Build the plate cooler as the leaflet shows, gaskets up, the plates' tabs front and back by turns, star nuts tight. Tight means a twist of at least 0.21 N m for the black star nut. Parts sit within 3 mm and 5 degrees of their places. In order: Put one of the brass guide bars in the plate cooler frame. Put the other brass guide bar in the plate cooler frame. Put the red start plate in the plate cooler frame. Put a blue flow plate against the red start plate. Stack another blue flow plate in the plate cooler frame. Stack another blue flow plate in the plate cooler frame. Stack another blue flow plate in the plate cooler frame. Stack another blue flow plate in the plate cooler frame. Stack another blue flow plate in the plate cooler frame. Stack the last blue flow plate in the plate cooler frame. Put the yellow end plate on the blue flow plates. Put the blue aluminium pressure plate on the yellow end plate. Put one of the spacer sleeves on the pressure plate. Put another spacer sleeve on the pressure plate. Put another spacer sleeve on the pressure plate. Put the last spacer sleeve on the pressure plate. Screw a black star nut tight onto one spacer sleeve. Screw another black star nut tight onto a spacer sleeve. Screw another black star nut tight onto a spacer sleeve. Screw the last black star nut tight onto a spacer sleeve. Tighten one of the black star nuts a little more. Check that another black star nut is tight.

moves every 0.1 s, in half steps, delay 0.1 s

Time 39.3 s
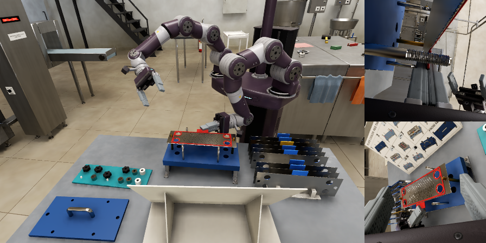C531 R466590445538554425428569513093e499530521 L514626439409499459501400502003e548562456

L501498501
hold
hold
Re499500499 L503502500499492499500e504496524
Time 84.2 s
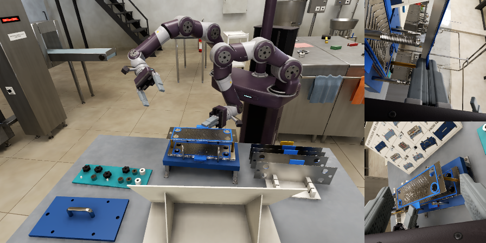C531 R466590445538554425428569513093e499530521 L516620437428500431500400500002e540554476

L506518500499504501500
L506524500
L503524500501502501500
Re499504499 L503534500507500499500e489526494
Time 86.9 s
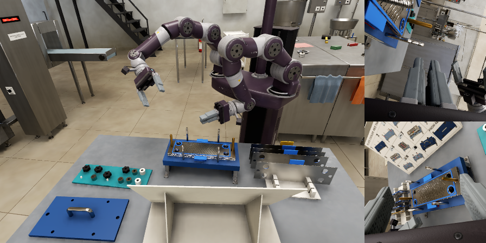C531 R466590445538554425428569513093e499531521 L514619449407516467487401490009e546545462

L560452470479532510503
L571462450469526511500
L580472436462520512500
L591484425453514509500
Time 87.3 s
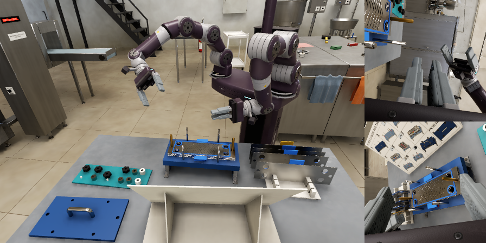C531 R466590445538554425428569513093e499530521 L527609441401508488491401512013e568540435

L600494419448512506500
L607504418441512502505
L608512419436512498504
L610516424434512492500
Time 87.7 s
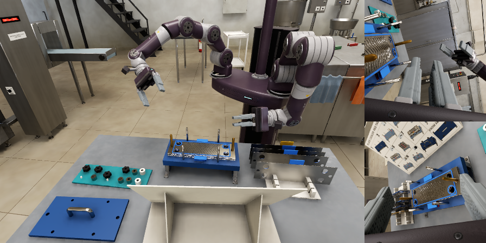C531 R467590445538554425428569513093e499530521 L548608424400501495497413549018e602541418

L610518426432514488500
L613522429431518481500
L615524432431520475500
L617528436435522471500
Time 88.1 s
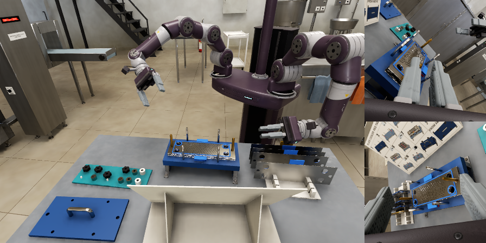C531 R467590445538554425428569513093e499530521 L570613409401510503497446584017e625540417

L617534439440522467500
L617542445444524463500
L611544450450524463500
L590540463461522468500
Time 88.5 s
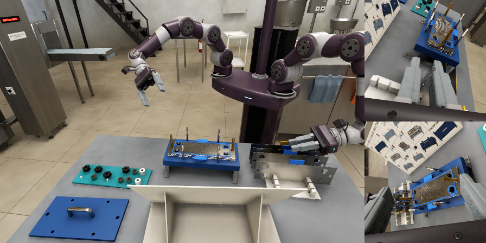C531 R467590445538554425428569513093e499530521 L591619397406532509503480598017e637538419

L564532477472520477500
L534518489485512487500
hold
L503500503
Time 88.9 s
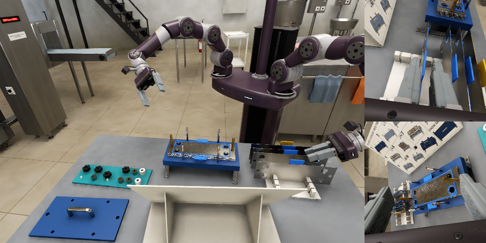C531 R467590445538554425428569513093e499530521 L605626391414549513515500599017e641540419

hold
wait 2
L499498504
hold
L499498504
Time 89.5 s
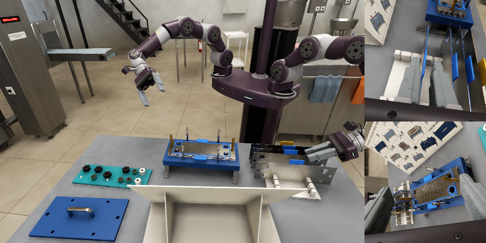C531 R467590445538554425428569513093e499530521 L605626391414549513515500599017e641540419

hold
hold
L491512506500502500500
L482526507500502497500
L476532507
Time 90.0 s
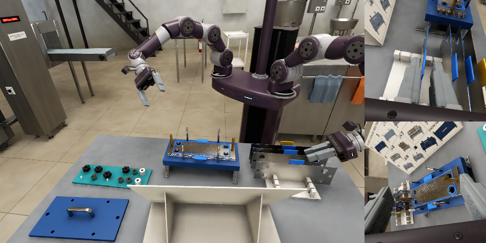C531 R467590445538554425428569513093e499530521 L604627392414549513515500599017e641541419

L477528505
L484518504
L491508506
hold
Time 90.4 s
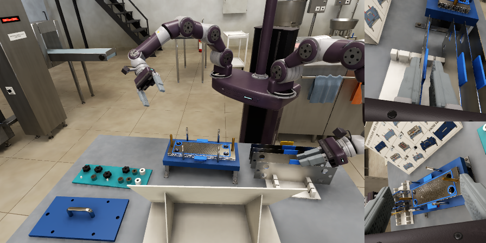C531 R466590445538554425428569513093e499530521 L600633392415550514516500599017e638544416

L500498503
hold
L500498503499500501483
L500498503
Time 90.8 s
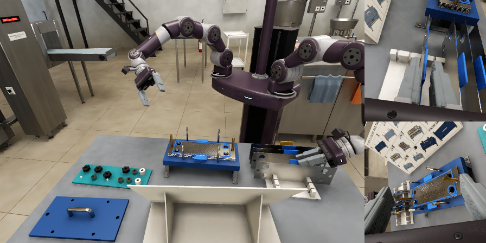C531 R467590445538554425428569513093e499530521 L600633392415550513515500599017e638544416

L500498503500500500500
hold
L500488503
L500472503
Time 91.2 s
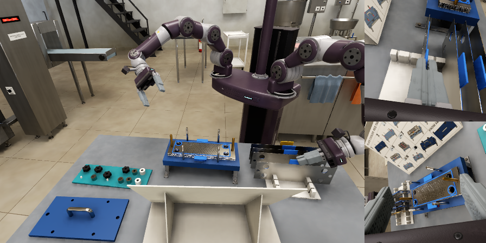C531 R467590445538554425428569513093e499530521 L600633392415550513515500599002e638544416

L500452503
L500434503
L500418503
L501402501
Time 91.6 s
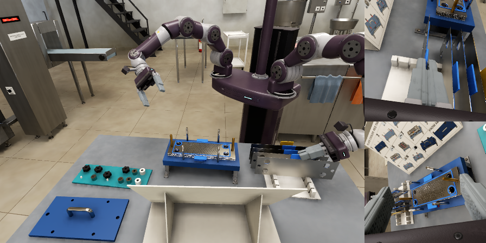C531 R467590445538554425428569513093e499530521 L599625392415551513515500599003e637538419

L501404501
L500420503
L500448503
L500476503
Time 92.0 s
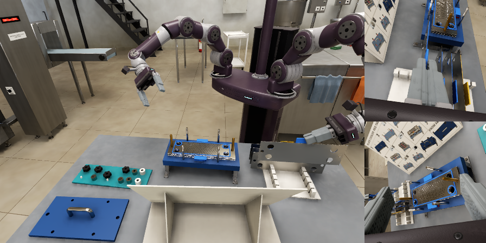C531 R467590445538554425428569513093e499530521 L600609392415551513515500599002e634525427

hold
hold
hold
L480484505517500503500
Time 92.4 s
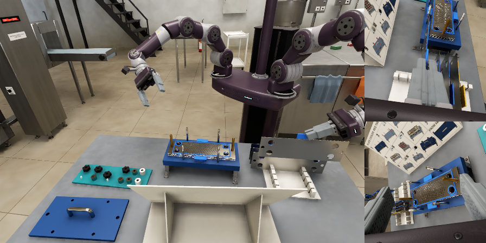C531 R467590445538554425428569513093e499530521 L599604392415550513515500599002e634524428

L453474509535500505500
L416474512554500506500
L388478517568500506500
L372486518573502504500
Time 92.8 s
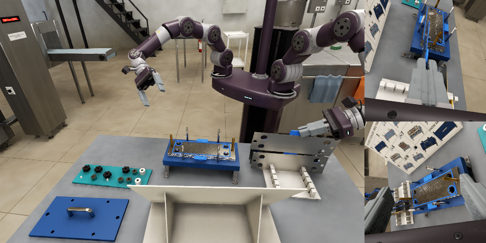C531 R467590445538554425428569513093e499530521 L593601393414546521516484597002e629525425

L368494520574504501500
L368506522572504497500
L370516527568506492500
L372526527562506489500
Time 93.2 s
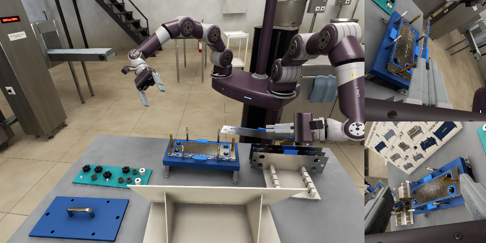C531 R466590445538554425428569513093e499530521 L563600397415526546518432571002e614533416

L374532528558506485500
L374538528554504484500
L377540528551504484500
L381546530550502482500
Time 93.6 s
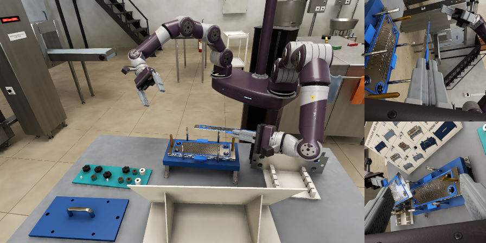C531 R466590445538554425428569513093e499530521 L540605402419513557514409540003e595546410

L389548527544502482500
L421548522534500486500
L452544514523500492500
L480528508
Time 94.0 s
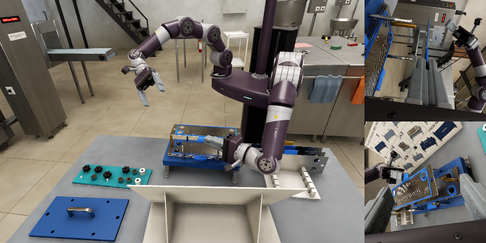C531 R466590445538554425428569513093e499530521 L514616408422502563502400505003e580562410

L494510503504498499500
hold
hold
L503508500
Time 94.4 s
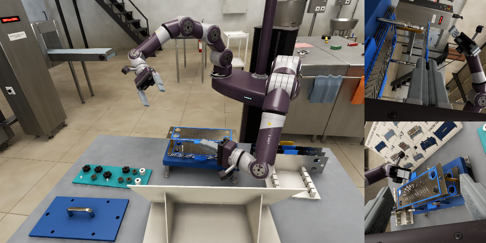C531 R466590445538554425428569513093e499530521 L511620409422500563500400500003e578567411

L503518497
L501522499
L501522501499500501500
L503532503493500501500
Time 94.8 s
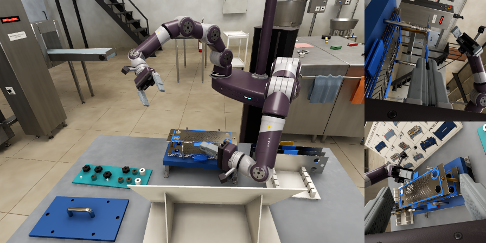C531 R466590445538554425428569513093e499530521 L512623408422500563500400500003e578570410

L503540503486500503500
L500542503482498501500
L500534503482498501514
L501520504487500501507
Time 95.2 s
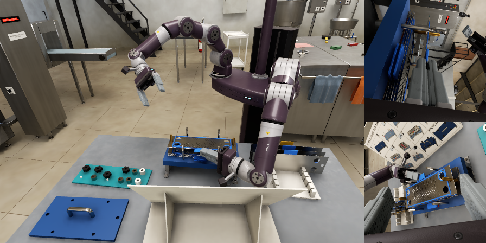C531 R466590445538554425428569513093e499530521 L512631408422505562501400509003e578575410

L503506503
hold
hold
hold
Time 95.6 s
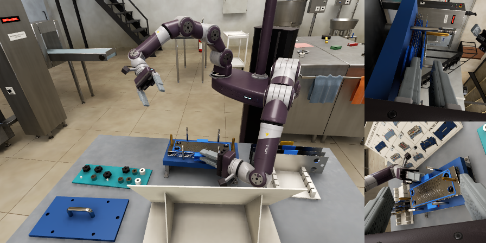C531 R466590445538554425428569513093e499530521 L512634409422508562502401514017e578576410

hold
hold
L486490480501486501500
L474478459503472503500
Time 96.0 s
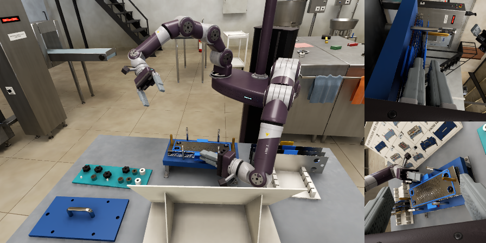C531 R466590445538554425428569513093e499530521 L511634408421507561502401514009e578576410

L481452452510462499500
L499432453520454495500
L513432453531446492500
L519448454541442491500
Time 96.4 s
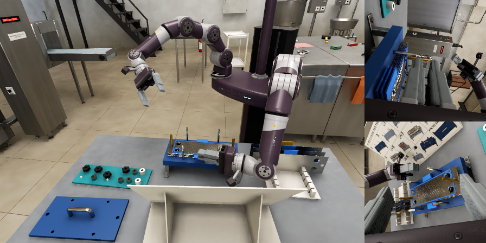C531 R466590445538554425428569513093e499530521 L508626399409505541498400507009e580567410

Re499504499 L522464456545440492500e513432510
L526474458545440492504
L532480461545438492500
L534482464547438494500
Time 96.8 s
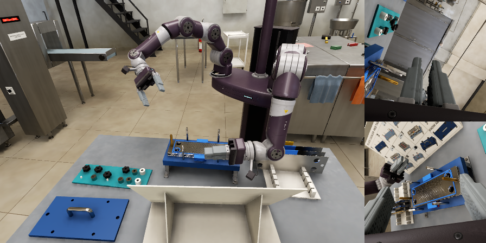C531 R466590445538554425428569513093e499530521 L513617390400504501496403474013e583552413

L540484469547438496500
L544488474544438499500
L551492475540436500500
L555494479540434500500
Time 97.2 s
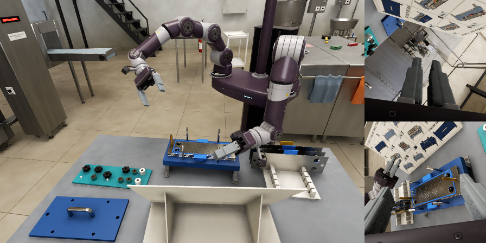C531 R466590445538554425428569513093e499530521 L521614383409514460511417445013e582540420

L561496485537432503500
L568498492534430506504
L572500499531428509500
L572502505530428510500
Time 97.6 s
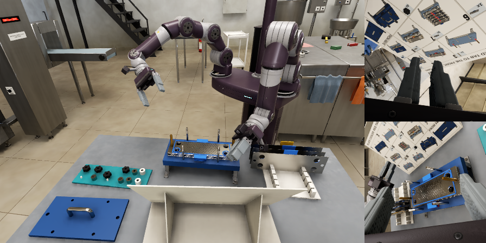C531 R466590445538554425428569513093e499530521 L536614379440529425546437438017e578531429

L573502512528428514500
L575500519524426519500
L575500525521426521500
L573502529518428521500
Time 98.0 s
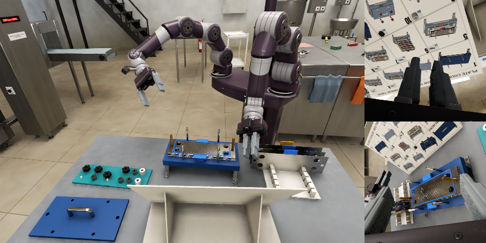C531 R466590445538554425428569513093e499530521 L550615381474540412576453456017e573524440

L572504533515428524500
L569504536514426526500
L566508539512426527500
L563510542511428528500
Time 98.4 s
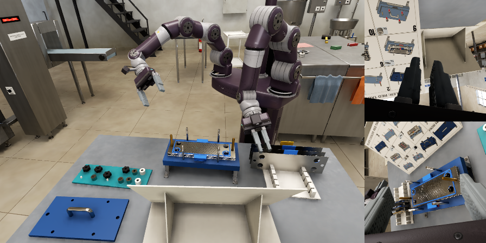C531 R466590445538554425428569513093e499530521 L567616389515551415596474502017e571520448

L560512545508428528500
L557512547508426528500
L555514547507426527500
L552516547505426526500
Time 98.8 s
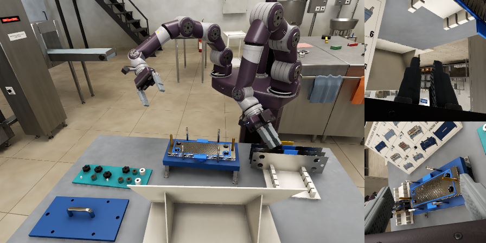C531 R466590445538554425428569513093e499530521 L579619399543562435587492549017e571518449

L549516547504426524500
L546514547504426521500
L540514544504426518500
L535514541505430517500
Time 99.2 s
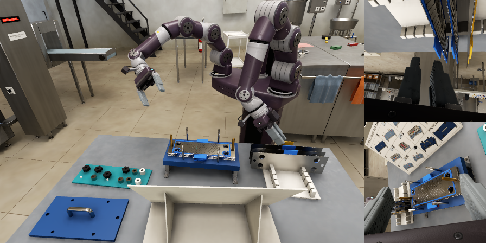C531 R466590445538554425428569513093e499530521 L589622409559573464551501586017e574516447

L525514531505442514500
L517512520506458509500
L508508511504478504500
hold
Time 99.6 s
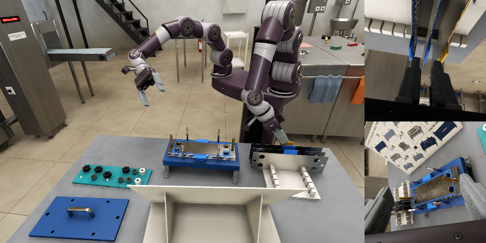C531 R466590445538554425428569513093e499530521 L594625414561579490516501599017e578517442

hold
hold
hold
L501500499
L503500497
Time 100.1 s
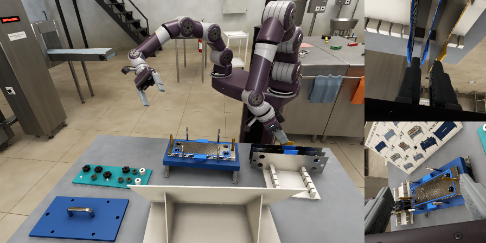C531 R466590445538554425428569513093e499530521 L594625415561579491515500599017e578517441

hold
hold
hold
L510514502
L517532500
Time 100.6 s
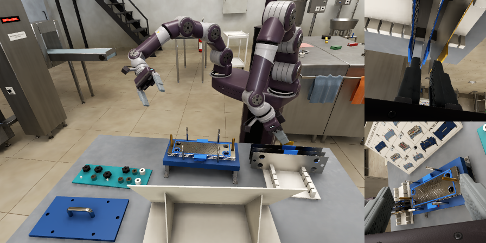C531 R466590445538554425428569513093e499530521 L594625414561579490515500599017e578517441

L521540499
L520534500
L513522502500500500500
L507510502
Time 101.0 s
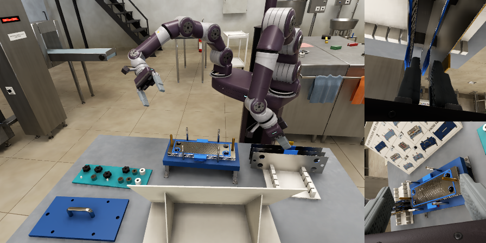C531 R466590445538554425428569513093e499530521 L598633414561579491515500599017e577522436

hold
L501500501
hold
L501500501500500500483
